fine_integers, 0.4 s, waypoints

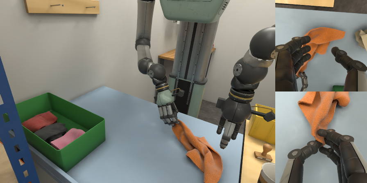R 311 88 65, 15 53 -83, 99 -12 11, 0, tips 0 -5 142, 23 1 143, 0 11 147, -23 0 143. L 398 293 143, 0 0 -100, 100 0 0, 46, tips 0 32 145, 23 -31 147, 0 -31 147, -23 -31 147. Base. Camera 922 271 506, -76 -47 -44, -55 83 5
31115,8838,6502,-20267,-18622,-7089,0,0,-477,14247,2303,134,14339,0,1119,14750,-2303,45,14334,39829,29286,14334,-22239,-22172,-52,4586,0,3247,14496,2303,-3109,14670,0,-3110,14678,-2303,-3107,14652,0,0,0

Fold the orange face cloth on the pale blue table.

30922,6898,6590,-19680,-18911,-7495,0,0,431,13799,2303,87,14325,0,-110,14242,-2303,-56,14285,39829,29283,14340,-22238,-22172,-56,4594,0,3261,14490,2303,-3080,14662,0,-3063,14671,-2303,-3060,14645,11,-7,0
